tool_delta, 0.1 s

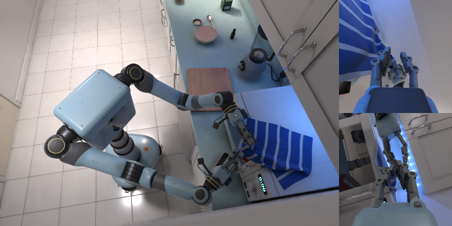R 268 812 231, 67 -17 72, 3 -97 -26, 2. L 320 789 262, 37 -3 -93, -36 -93 -11, 26. Camera 1147, -1 89 45, 100 2 0

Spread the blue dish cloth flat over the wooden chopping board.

R500500500500500500499 L511503472512490522503
